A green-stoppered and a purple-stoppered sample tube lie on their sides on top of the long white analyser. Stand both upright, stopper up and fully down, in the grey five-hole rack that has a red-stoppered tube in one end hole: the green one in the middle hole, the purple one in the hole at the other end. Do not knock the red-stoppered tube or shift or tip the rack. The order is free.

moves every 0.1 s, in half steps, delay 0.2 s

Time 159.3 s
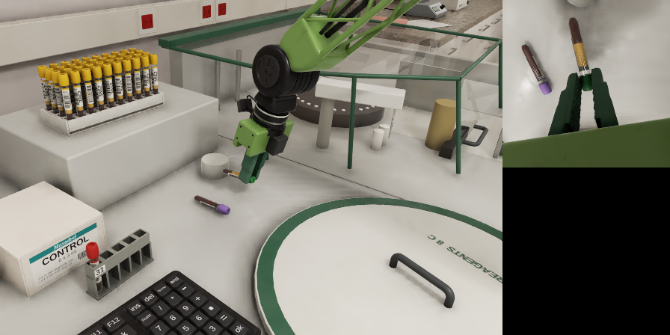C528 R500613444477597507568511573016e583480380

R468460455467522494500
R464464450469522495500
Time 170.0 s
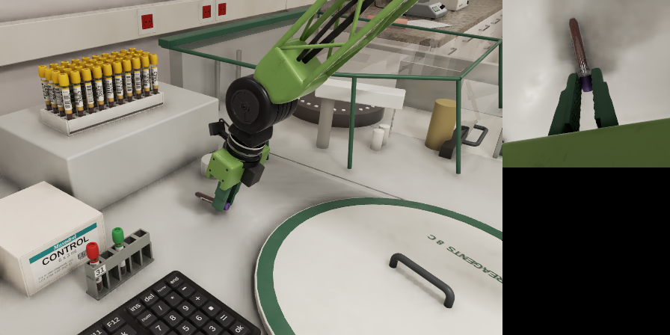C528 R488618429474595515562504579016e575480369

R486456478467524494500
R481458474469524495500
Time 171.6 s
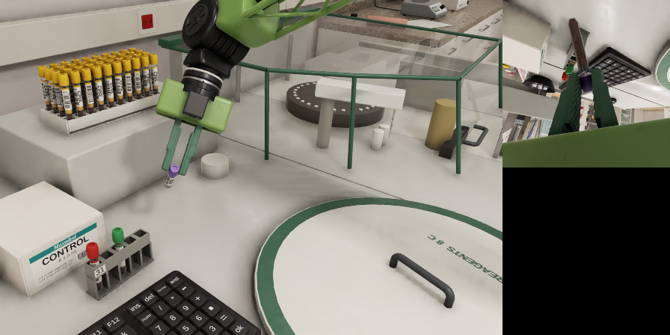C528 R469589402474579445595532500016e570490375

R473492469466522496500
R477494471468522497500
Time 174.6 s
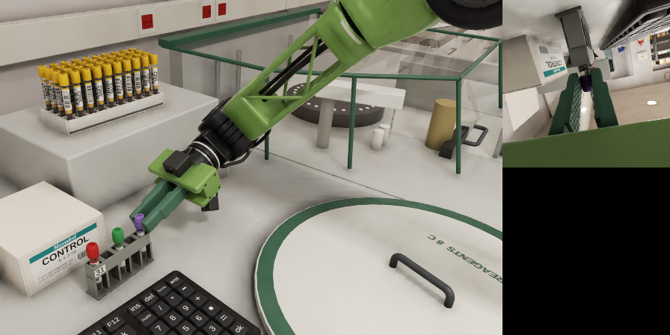C528 R457603388445537425581500441016e563506382

R500500500498500499520
hold
hold
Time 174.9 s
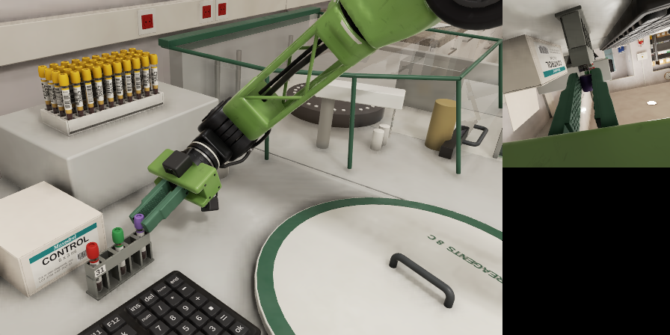C528 R457603388445537425581500441016e563506382

hold
hold
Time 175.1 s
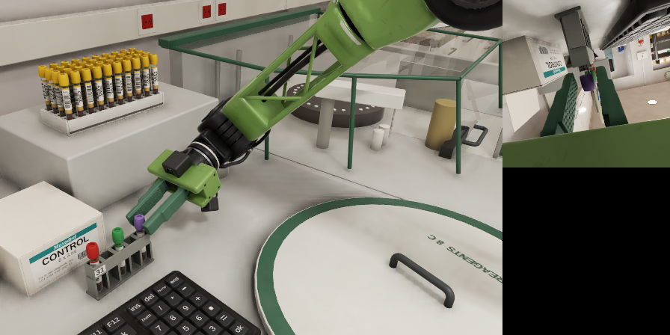C528 R457603388445536425581500441033e563506382

hold
R502486501
R502464504
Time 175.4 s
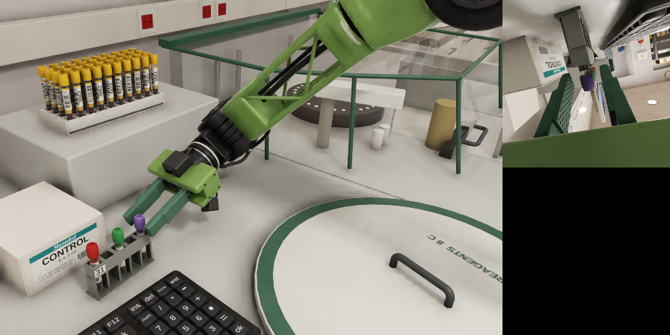C528 R457603388445536425581500441036e563506382

R505438506
R506420509
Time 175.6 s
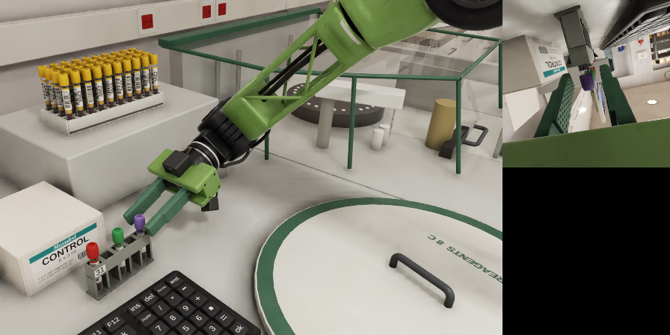C528 R457602388445536425581500441036e563505382

R506416509
R507428507
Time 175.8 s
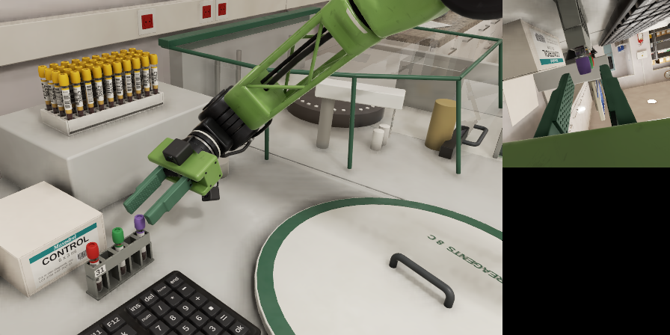C528 R457596389445536425581500441036e565502382

R504452505
hold
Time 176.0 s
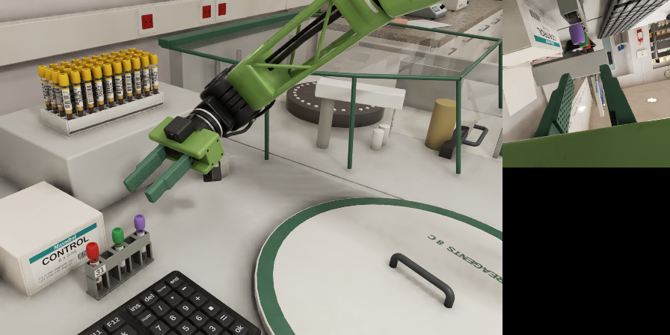C528 R458586390445537425581500441036e568497380

R500496500
hold
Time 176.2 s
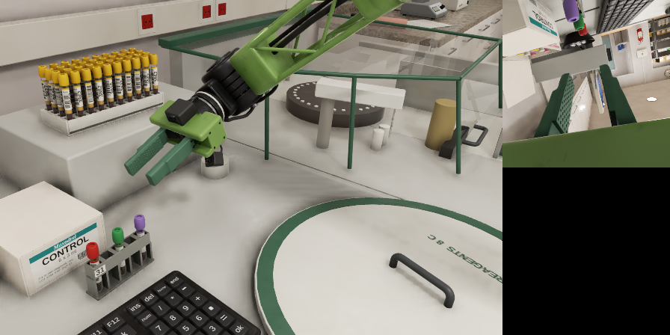C528 R459581390445537425581500441036e570494380

hold
hold
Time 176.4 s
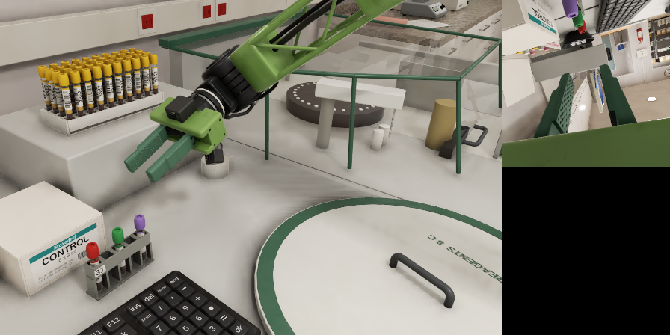C528 R459580390445537425581500441036e570494379

hold
hold
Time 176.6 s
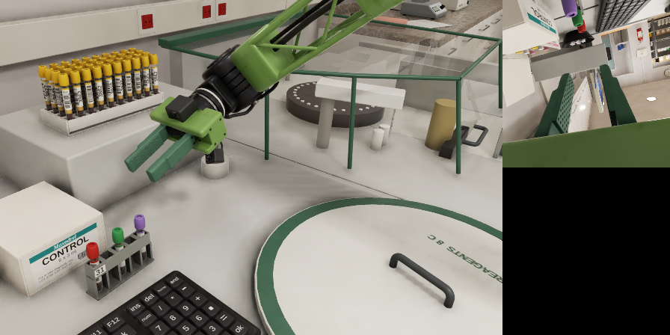C528 R459580390445536425581500441036e570493379

hold
hold
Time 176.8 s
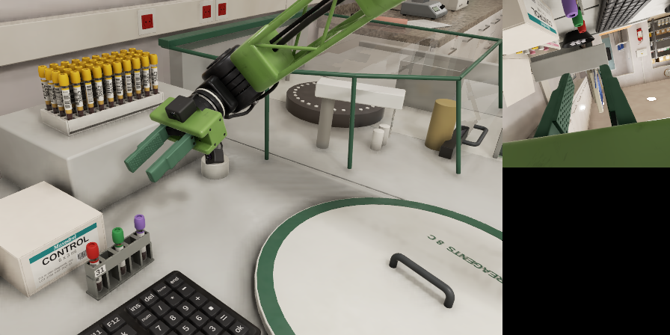C528 R459580390445536425581500441036e570494379

hold
hold
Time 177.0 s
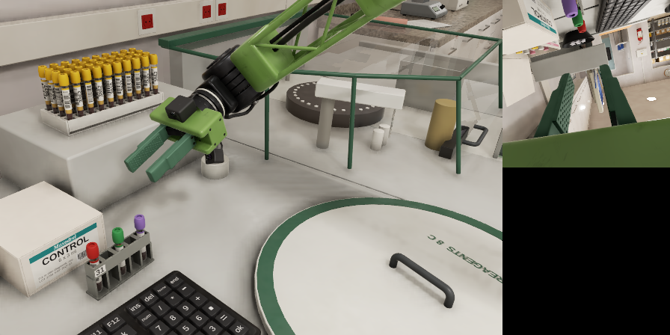C528 R459580390445536425581500441036e570494379

hold
hold
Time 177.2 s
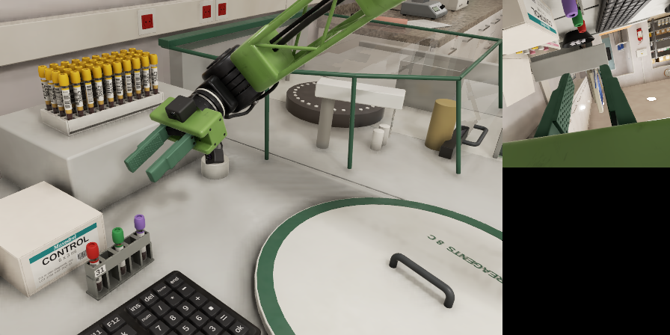C528 R459580390445536425581500441036e570494379

done
